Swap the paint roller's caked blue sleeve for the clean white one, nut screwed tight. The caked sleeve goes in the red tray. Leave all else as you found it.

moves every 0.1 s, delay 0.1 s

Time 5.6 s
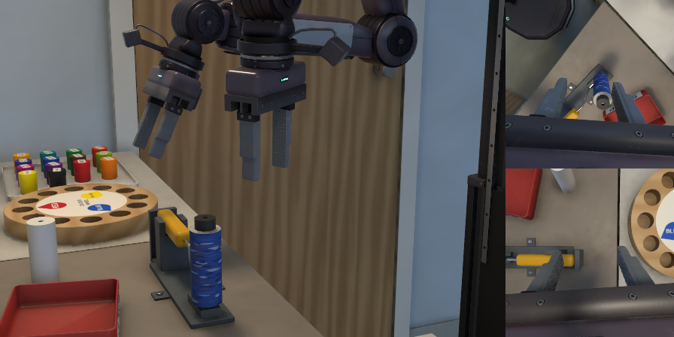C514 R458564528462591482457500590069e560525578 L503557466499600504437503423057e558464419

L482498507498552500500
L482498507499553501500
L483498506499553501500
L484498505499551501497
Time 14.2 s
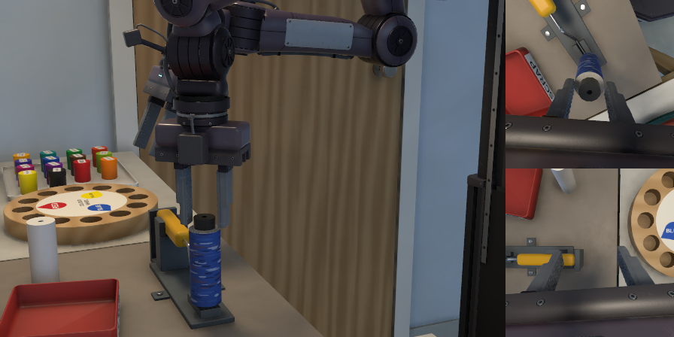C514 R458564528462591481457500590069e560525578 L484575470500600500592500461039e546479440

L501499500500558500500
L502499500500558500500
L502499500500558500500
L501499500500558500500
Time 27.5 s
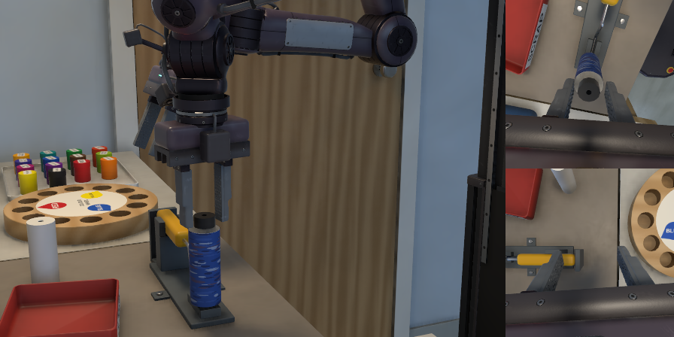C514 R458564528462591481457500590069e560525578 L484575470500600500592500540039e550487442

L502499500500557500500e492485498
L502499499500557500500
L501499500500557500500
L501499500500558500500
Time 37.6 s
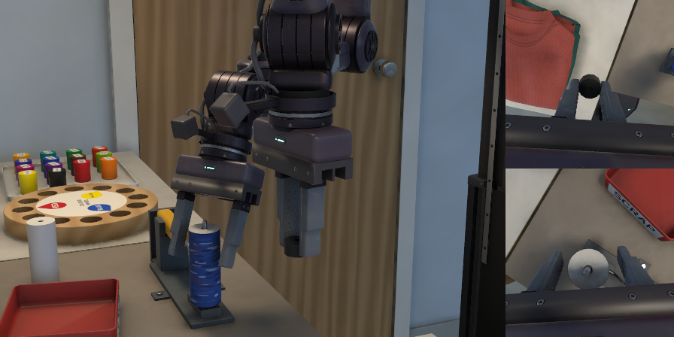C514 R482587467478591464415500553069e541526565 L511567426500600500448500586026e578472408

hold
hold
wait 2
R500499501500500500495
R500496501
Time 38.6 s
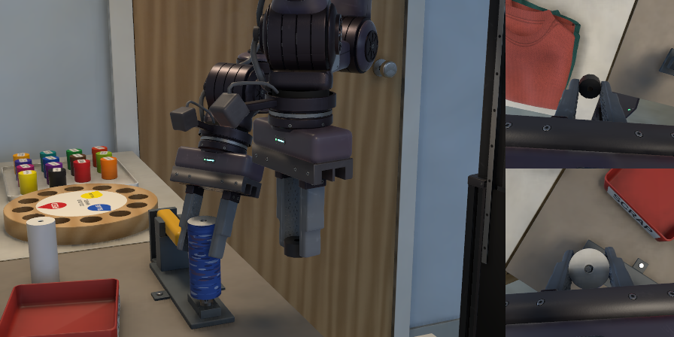C514 R482583467478591464415500553039e541526565 L511567426500600500448500586026e578472408

R500451501
R500452501
R500458501
R499469501
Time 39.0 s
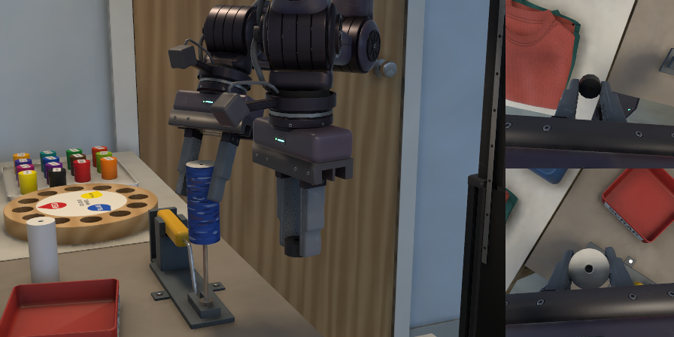C514 R482563467478591464415500553039e542526564 L511567426500600500448500586026e578472408

R496480501500501500500
R487490500500503500500
R476497499500506500500
R464501498500509500500
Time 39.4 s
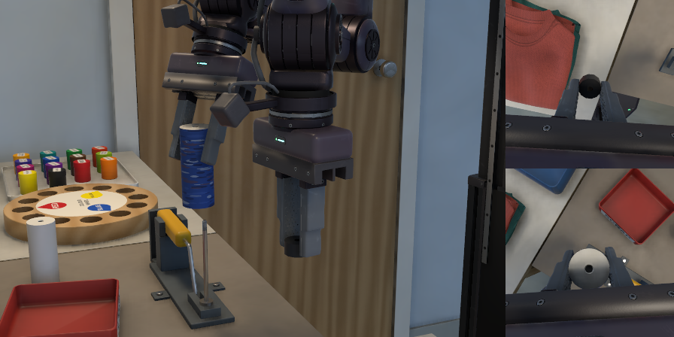C514 R480553467477591465416500555039e540525561 L512567426500600500448500586026e578472408

R456503497500511500500
R455511497500510501500
R458520498499508501500
R463530499499505501500
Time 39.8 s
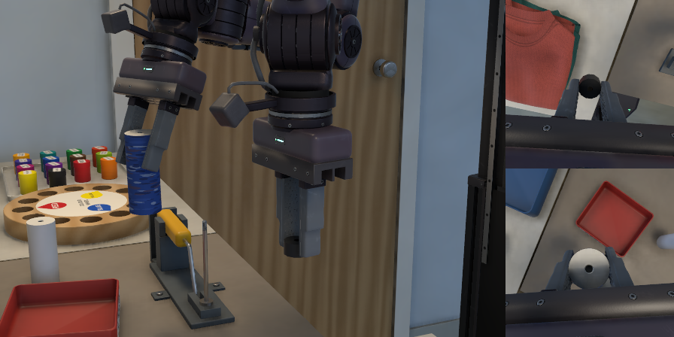C514 R461556466472591469425500567039e531523554 L511567426500600500448500586026e578472408

R469537498
R475537499500501500500
R479533499
R486524500 L501499501
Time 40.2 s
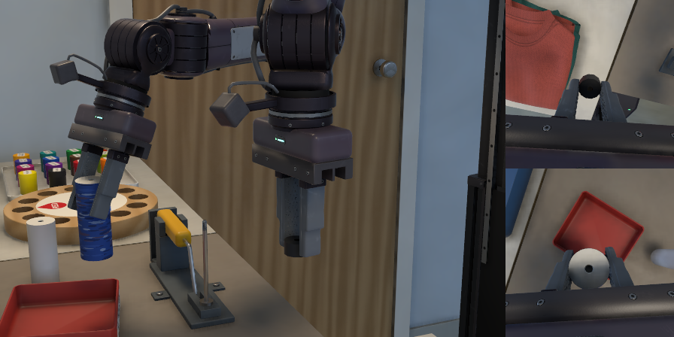C514 R446571465471591470429500570039e524519549 L511567426500600500448500586026e578472408

R492515500499500501500
R497507501
hold
hold
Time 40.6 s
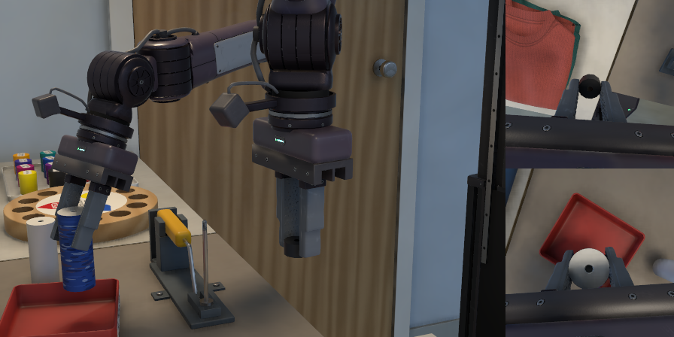C514 R442579464470591470429500571039e521517547 L511567426500600500448500586026e579472408

R501499502
R501500502
R501504502
R500509501
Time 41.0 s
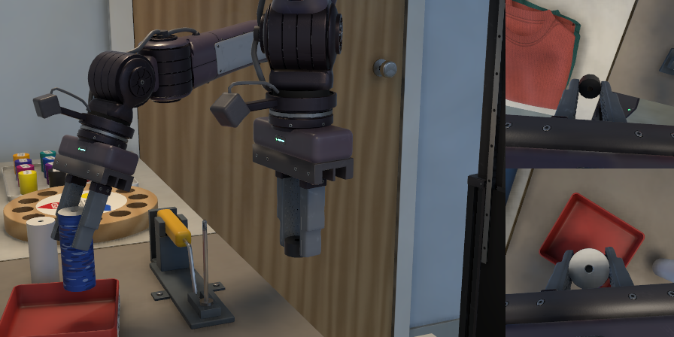C514 R442580464470590470429500571039e521517547 L511567426500600500448500586026e579472408

R500515501
R501520501
R501520502
R501517502
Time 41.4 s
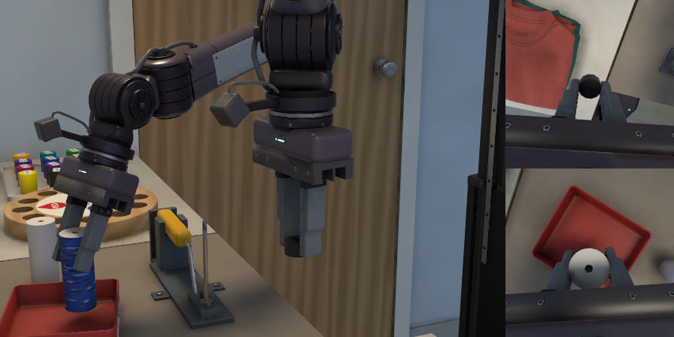C514 R442588464470591470429500571039e520516545 L511567426500600500448500586026e579472408

R501511501
R501505501
hold
hold
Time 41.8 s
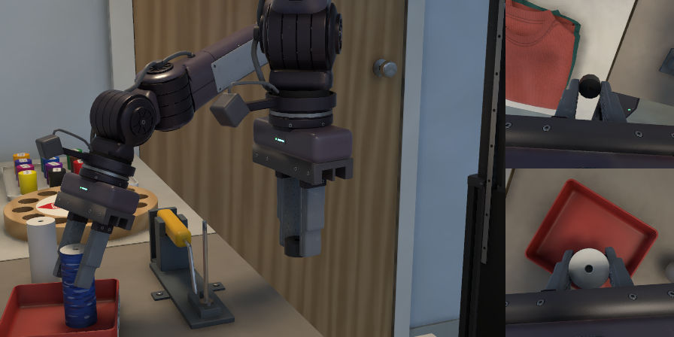C514 R442592464470590470429500571039e518515544 L512567426500600500448500586026e579472408

hold
R501500502500500499531
hold
hold
hold
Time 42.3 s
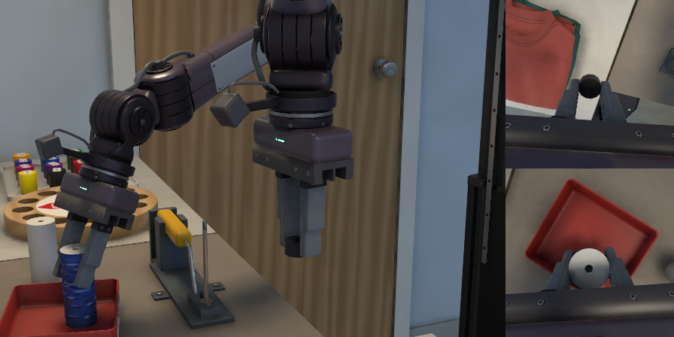C514 R442592464470590470429500571039e518515544 L511567426500600500448500586026e578472408

R501500502500500500500
hold
hold
hold
R502496502
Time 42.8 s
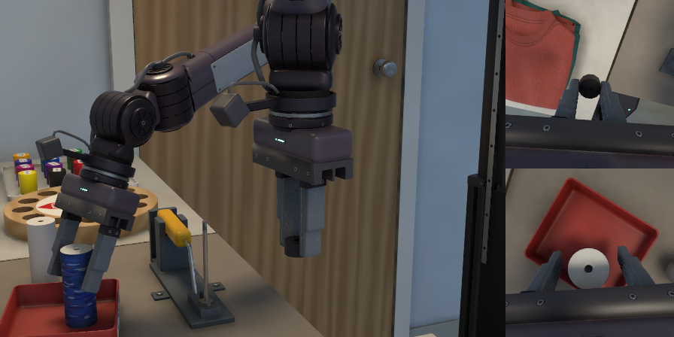C514 R442592464470591470429500570070e518515544 L511567426500600500448500586026e579472408

R503491504
R505483508
R508474512
R507470517500501500503
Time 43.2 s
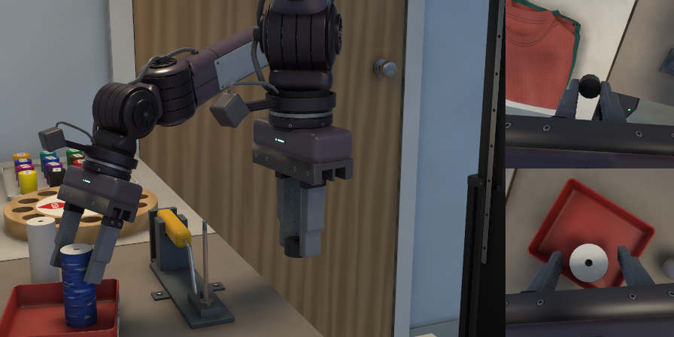C514 R443588465470591470429500570070e521517547 L511567425500600500448500586026e579472408

R502472523500503500500
R493479531500505500506
R484489537500508500500
R477497541500510499511
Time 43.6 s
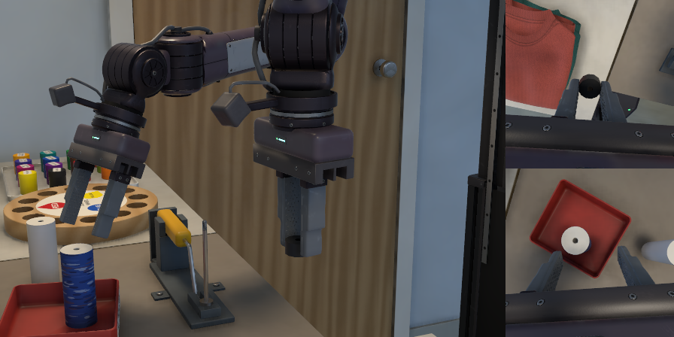C514 R444577475469590471432500574070e526521555 L512567426500600500448500586026e579472408

R474501543500510499500
R475501541500509500503
R478501537500509501500
R483500529500507501500
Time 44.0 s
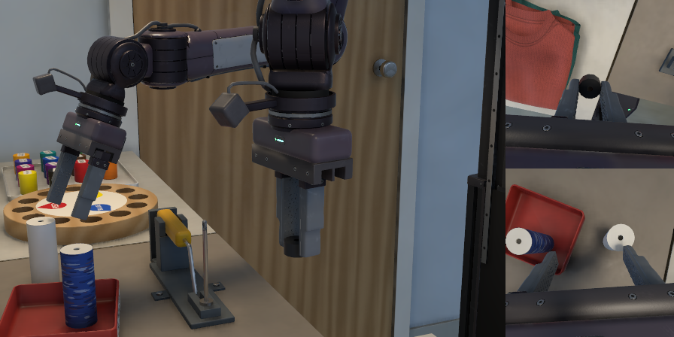C514 R433576494466591476444501583084e526523560 L511567426500600500448500586026e578472408

R489500520500505500500
R494500511
hold
hold
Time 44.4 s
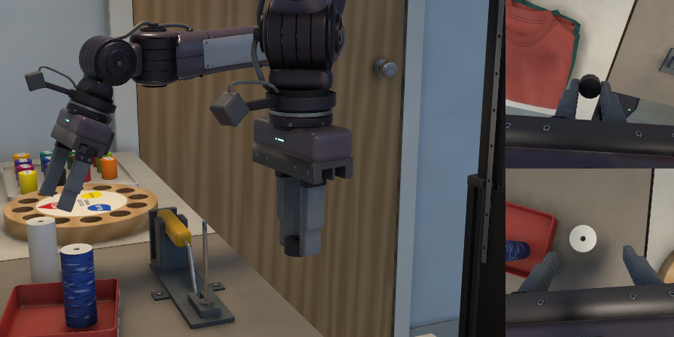C514 R427577503464591478451501587084e526523562 L511567426500600499448500586026e578472408

R501499501
hold
R500501500
R499504499
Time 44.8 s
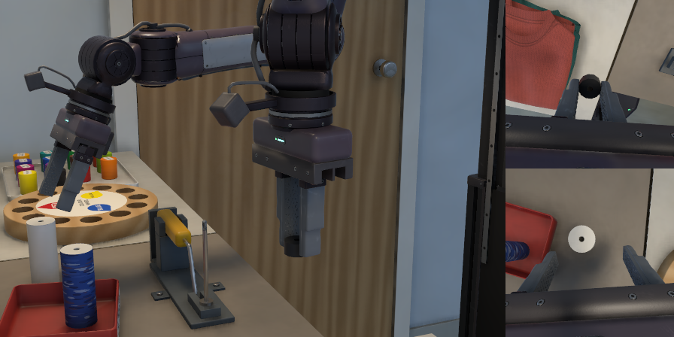C514 R427577503464591479451501587084e526523562 L511567426500600500448500586026e578472408

R497509496500500500495
R494516493
R492520491500500501489
R492522491
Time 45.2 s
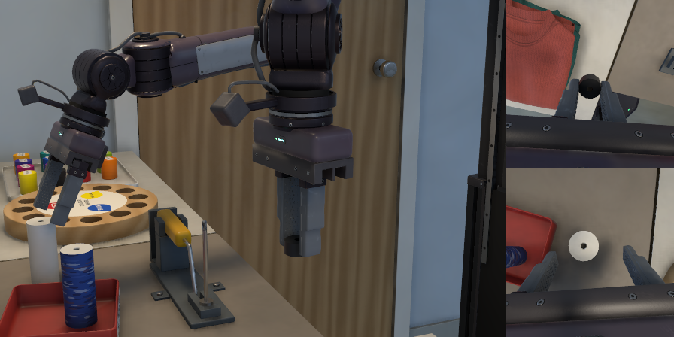C514 R425583500464591479451500587083e523521560 L511567426500600499448500586026e578472408

R493520493500500500490
R494515495
R496510497
R499506499
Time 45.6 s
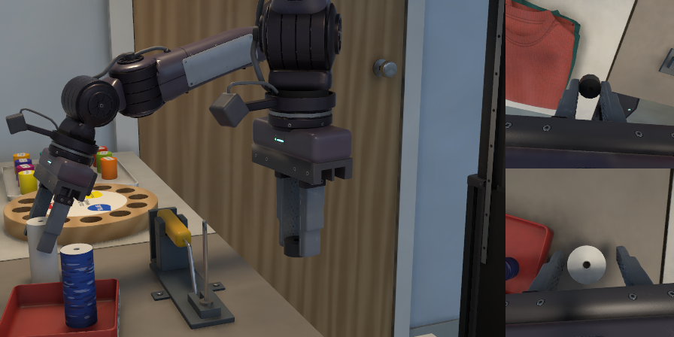C514 R421591497463591479451500587067e517518556 L511567426500600500448500586026e578472408

hold
R500500501
R500499501500500500497
hold
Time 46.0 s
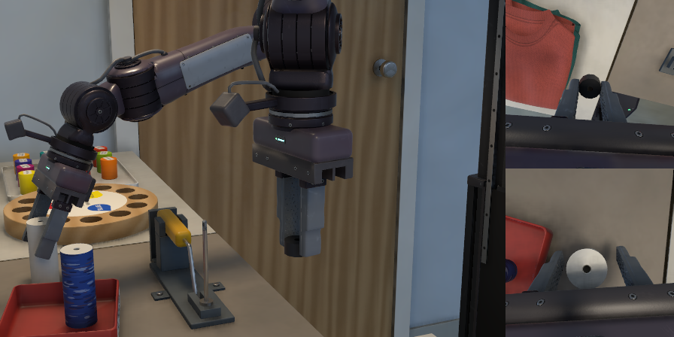C514 R421593497463591479451500587067e515517555 L511567426500600499448500586026e579472408

hold
hold
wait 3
R501499500
R502499500
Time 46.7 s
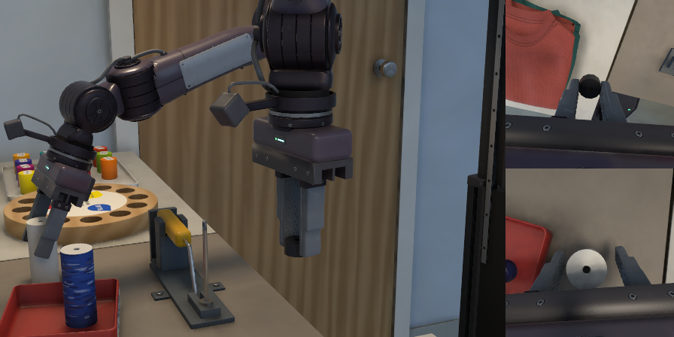C514 R421593497463591479451500587064e515517555 L511567426500600500448500586026e579472408

R502499499
R502499499500500500471
hold
R501499501
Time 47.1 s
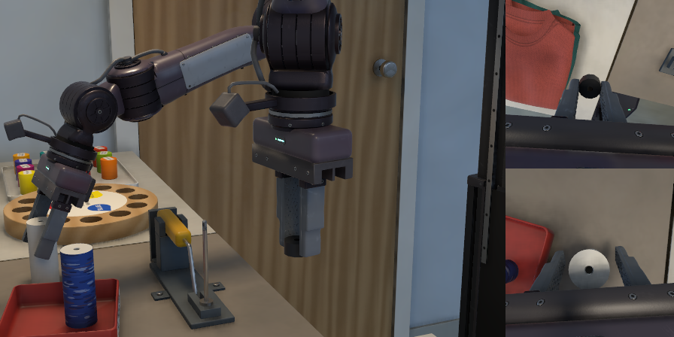C514 R421593496463591479451500587064e515517555 L511567426500600500448500586026e579472408

hold
hold
hold
hold
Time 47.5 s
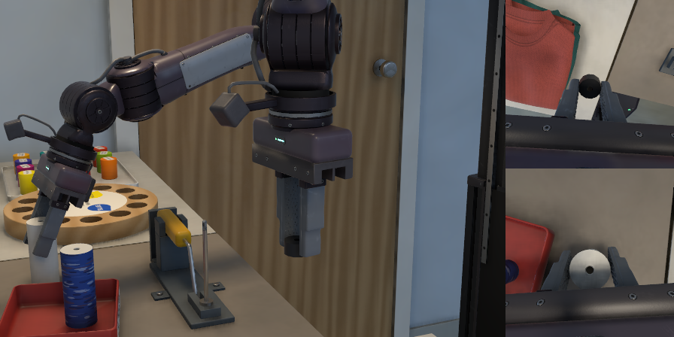C514 R421593496463591479451500587039e515517555 L511567426500600500448500586026e579472408

hold
R501498501500500500495
R501496501
R501492501
R502484501
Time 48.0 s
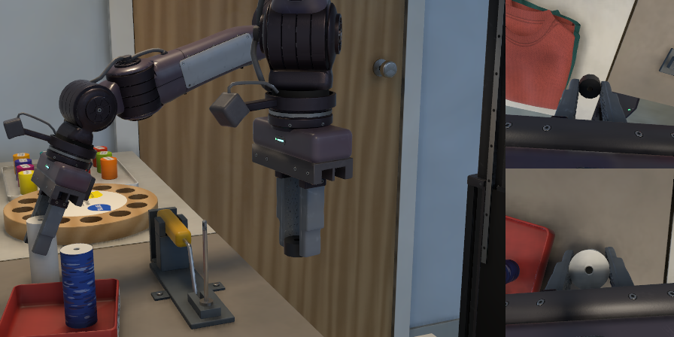C514 R421592496464591479451500587039e515517555 L511567426500600500448500586026e579472408

R504474501
R506464499
R509458498
R515458496
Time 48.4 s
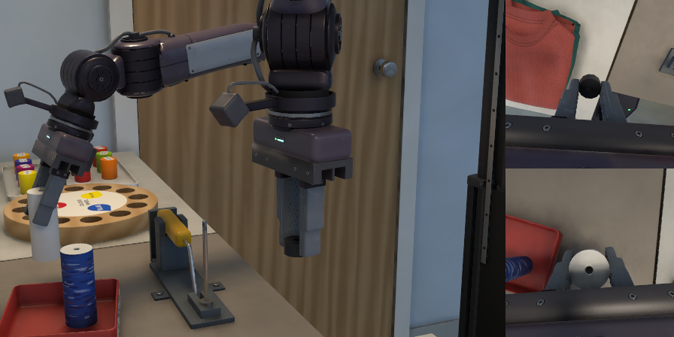C514 R423579496463591479451500587039e519519557 L511567426500600500448500586026e579472408

R521461493
R529465490
R535469488
R539475486500497500500
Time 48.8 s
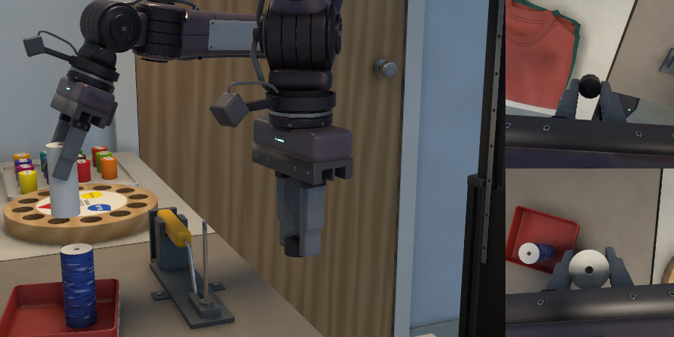C514 R433562492463591479451500587039e524522559 L511567426500600500448500586026e578472408

R541481485500493500500
R544488484500489499500
R546494483500485499500
R547498482500482499500
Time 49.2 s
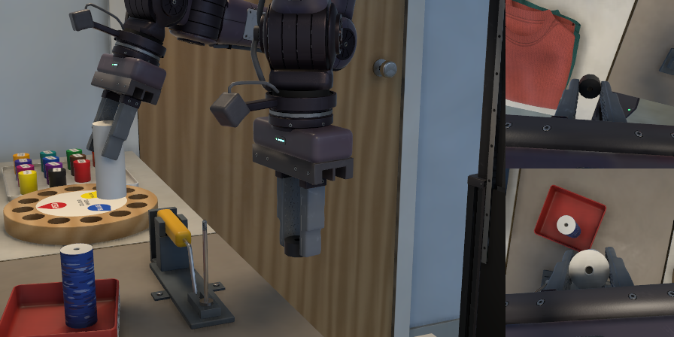C514 R452555484467591475440500580039e531524562 L511567426500600500448500586026e578472408

R547500483500481500500
R543501484500482500500
R536501487499485500500
R526500491499489500500
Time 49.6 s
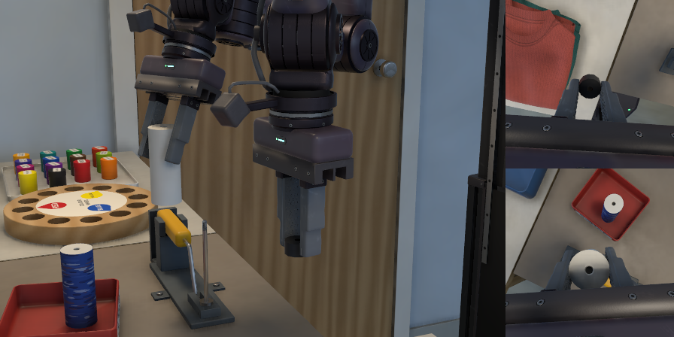C514 R471555476475591467420500560039e540526562 L512567426500600500448500586026e578472408

R516500495499493500500
R507500499
R502500501
hold
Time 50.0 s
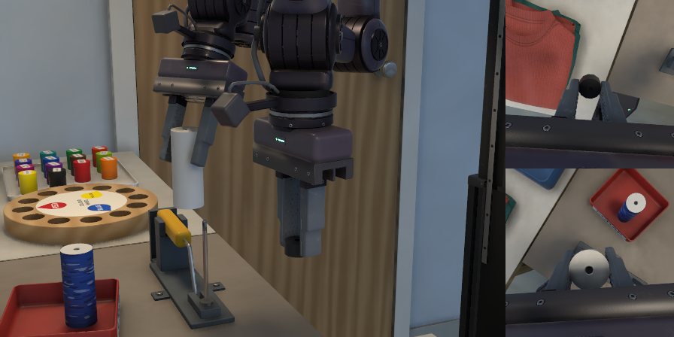C514 R477556473478591464415501553039e545526562 L511567426500600500448500586026e578472408

hold
R503499499
R506500496
R508500493
R510500491
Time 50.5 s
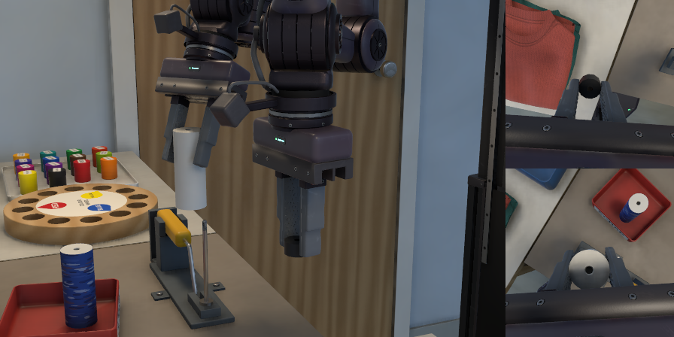C514 R478556472478591464415501553039e544526563 L511567426500600500448500586026e578472408

R510501492
R508502494
R505504497
R502508500
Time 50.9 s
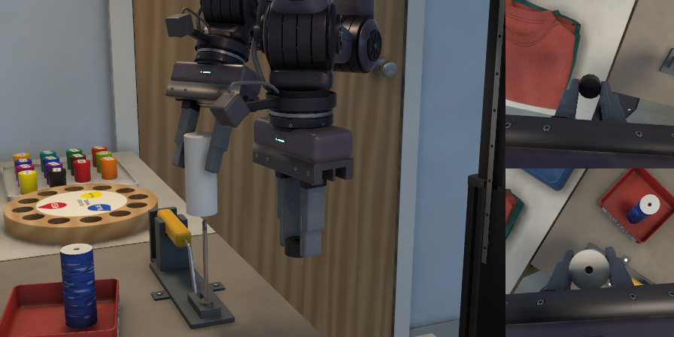C514 R482556468478591464415500553039e542526563 L512567425500600500448500586026e578472408

R501515501
R500521501
R500528502
R500534502
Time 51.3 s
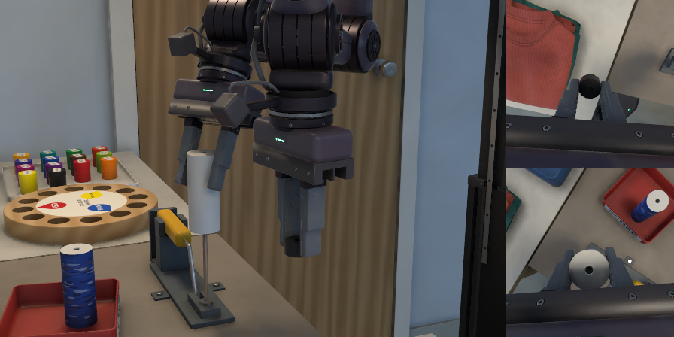C514 R482563467478591464415501553039e542526564 L512567426500600500448500586026e578472408

R501537501
R501536501
R500530502
R500522502
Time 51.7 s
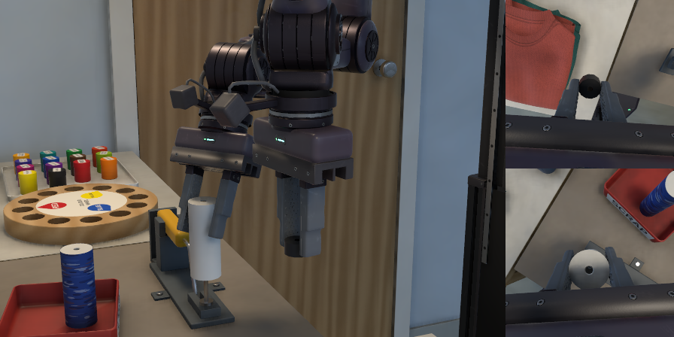C514 R483579467478591464415501553039e541526565 L511567426500600500448500586026e578472408

R501513501
R501506501
R500502501
hold
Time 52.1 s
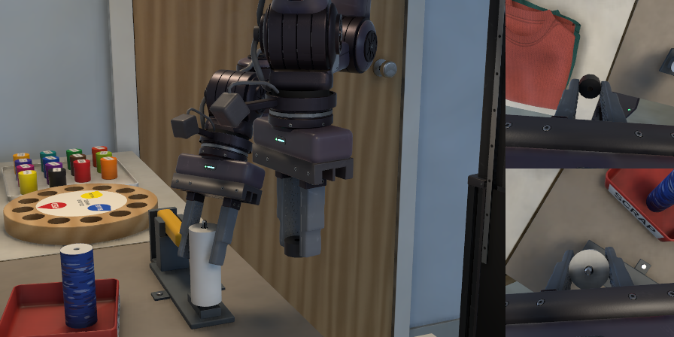C514 R482586467478591464415501553039e541526565 L511567426500600500448500586026e578472408

hold
R501500502500500500531
hold
hold
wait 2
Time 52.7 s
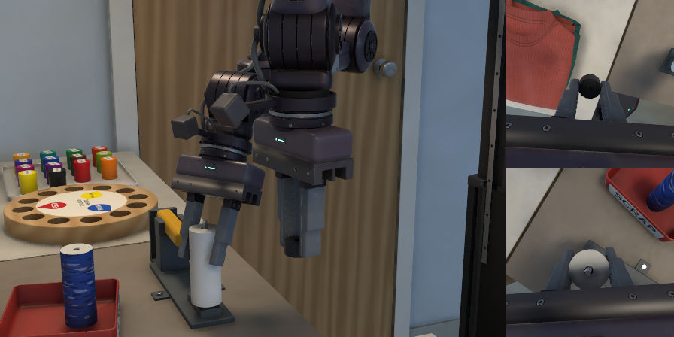C514 R483587467478591464415501553040e541526565 L511567425500600500448500586026e578472408

R500499501
hold
hold
R501496502
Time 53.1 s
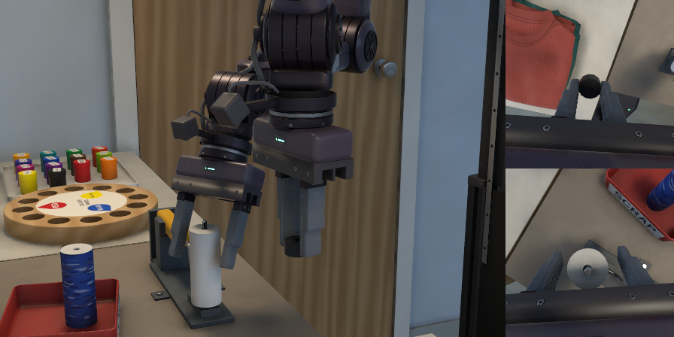C514 R483587467478591464415501553070e541526565 L511567426500600500448500586026e578472408

R502491504
R504484508
R506474513
R504469519500502500500 L499499503
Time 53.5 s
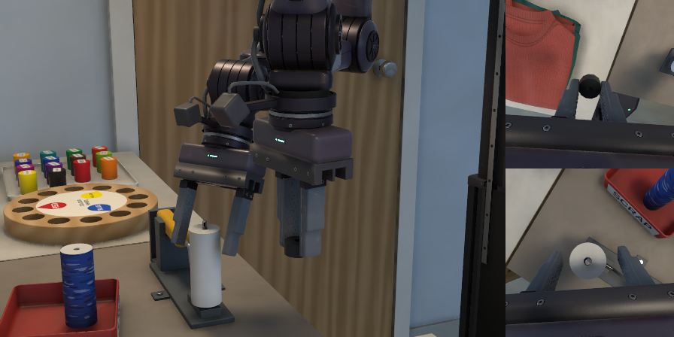C514 R484581469478591464415501553070e542526567 L511567425500600500448500586026e578472408

R499470524501504500500 L497499506500499500500
R491476531501506500500 L492499512500498500500
R483484537500509499500 L485499521500497500500
R478491541500512499500 L478500530500496500500
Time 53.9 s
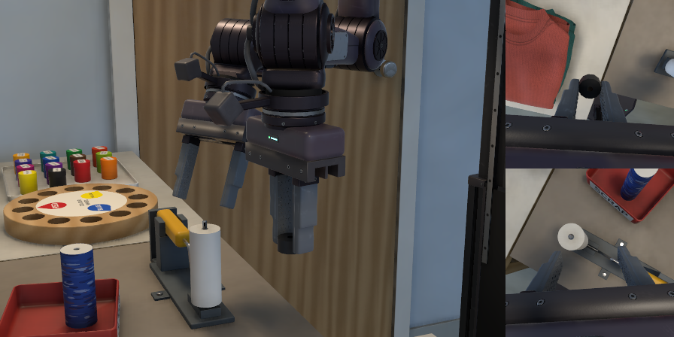C514 R482570481475591466420500559070e546526574 L509567429500600500446500584026e576473409

R474494543501513500500 L472500538500494500500
R472495544501514500500 L469500543500493500500
R473495544500514500500 L468500545499494500500e461503531
R474495544500513500500 L469500543499494501500
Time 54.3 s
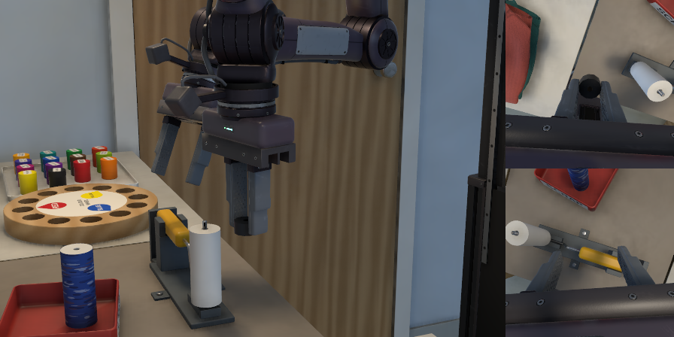C514 R471567500470591472433500575070e552526578 L496568446500600500439500579026e563476419

R474495544500513501500 L471500540500495501500
R476495541500513501500 L476502534500496500500
R478495535500512501500 L480502527500497500500
R483496527500509501500 L486502519
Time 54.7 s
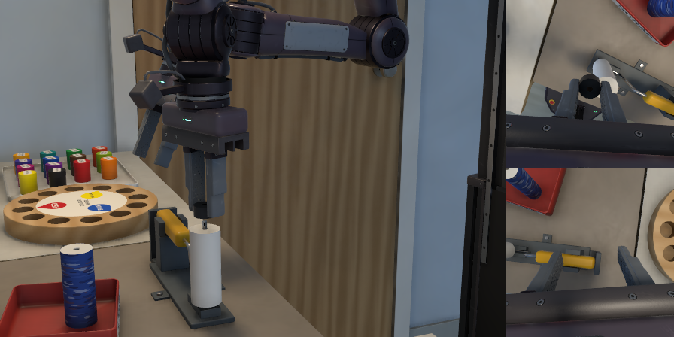C514 R459565519464591478449501586070e556526578 L484569463500600499433501575026e549477434

R489497518500506501500 L493501511
R495498510 L498500505
L501500501
hold
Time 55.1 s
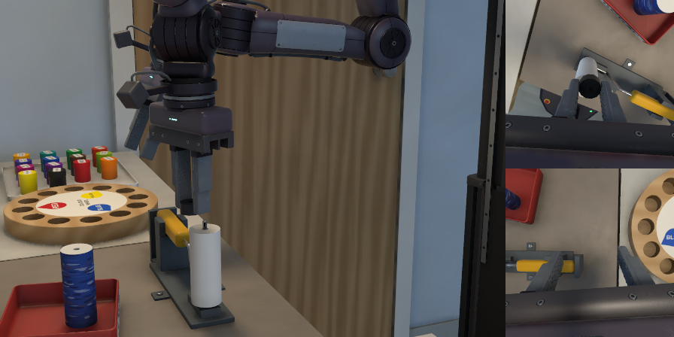C514 R455564527462591481456501590070e557526576 L481569468500600499433501574026e545478440

hold
hold
hold
hold
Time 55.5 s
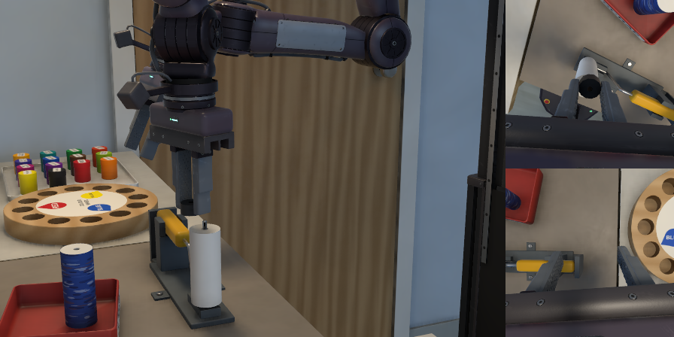C514 R455564526462591481456500590070e557526576 L481569468500600500433500574026e545478441

R502499498 L502499499
hold
L502499499
hold
L502499500
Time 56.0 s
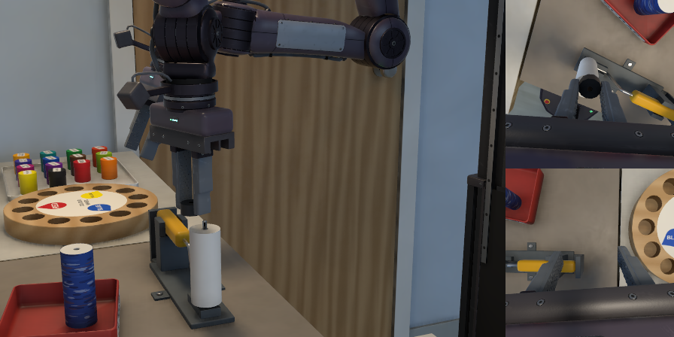C514 R455564526462591481456500590070e557526577 L481569467500600500433500574026e545478440

hold
L504500501500497500500
L505500503500495500500
R502499500 L507501504500493500500
L509502505500491500500
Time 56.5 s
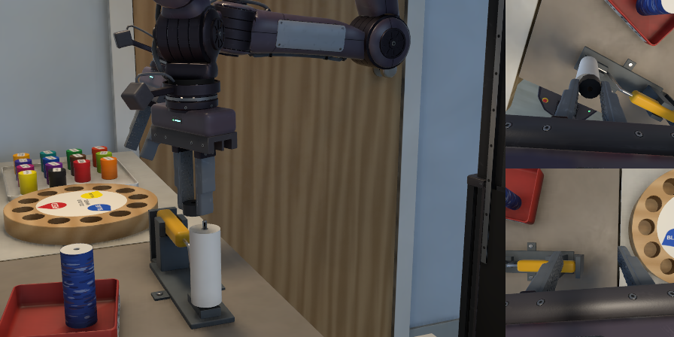C514 R455564526462591481456500590070e557526577 L482570468500600500430500572026e546478440

L509503505500491501500
L507503503500493501500
L504504502500496500500
L502505501
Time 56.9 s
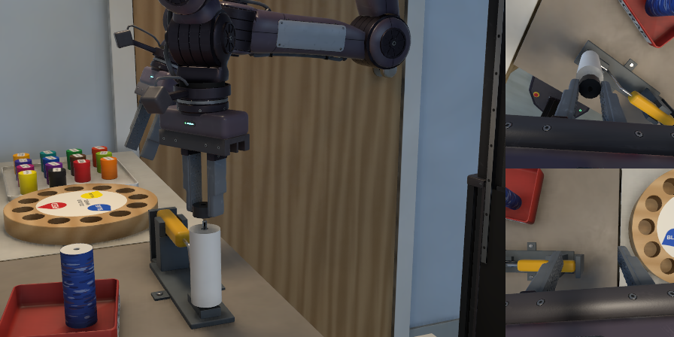C514 R455564526462591481456500590070e557526577 L485571470500600499422500562026e548481438

L501506500
L501506500
L502504500
L502502500
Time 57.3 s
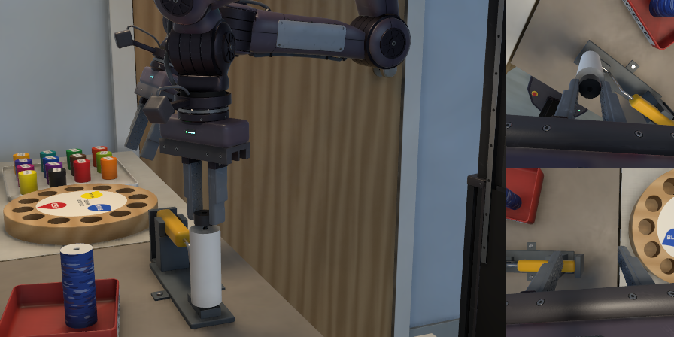C514 R455564526462591481456500590070e557526577 L485574470500600499421500561026e548482440

hold
hold
hold
L502501499500524500500e495492501
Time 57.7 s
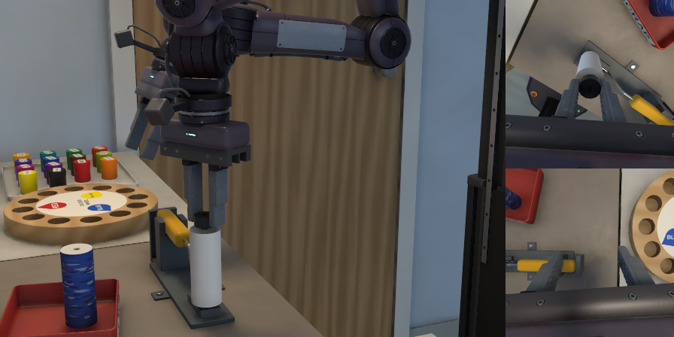C514 R455564526462591481456500590070e557526577 L485574470500600500421500561026e548482440

L502501499500548500500
L502501499500555500500
L502501499499556499500
L502501499499556499500e493486503
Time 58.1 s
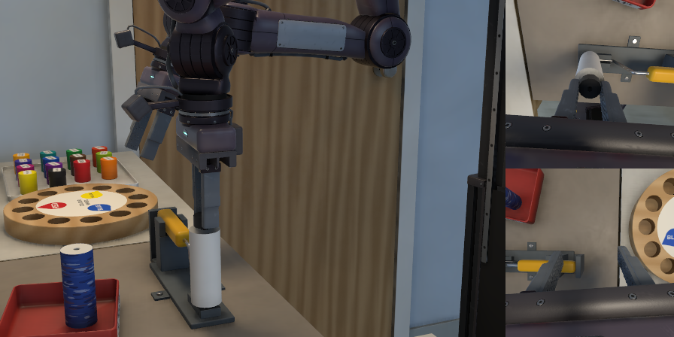C514 R455564526462591481456500590070e557525577 L485574470499600500477499597026e546478439

L502501499499556500500
L502501499499557500500
L502501499499557499500e491484507
L501501500499556499500
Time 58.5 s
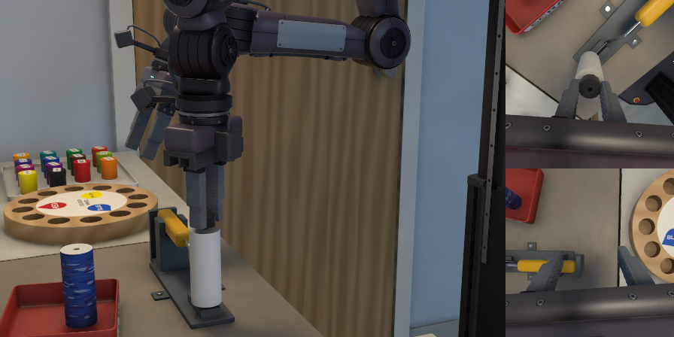C514 R455564526462591481456500590070e557526577 L485574469499600501559500581026e544472438

L501500500499556500500
L501501500499557500500
L501501500499557500500e491484510
L501500501500556500500
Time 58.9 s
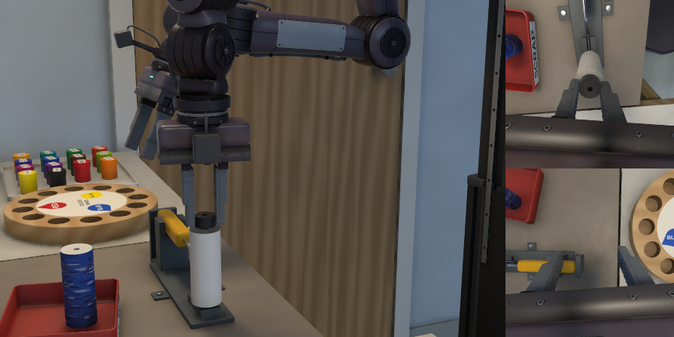C514 R455564526462591481456500590070e557525577 L484574469500600500600500507026e541465441

L501500501500556499500e495491509
L501500501499556499500e496497508
L501500501499556500500e498502504
L502500501500556500500e499503502
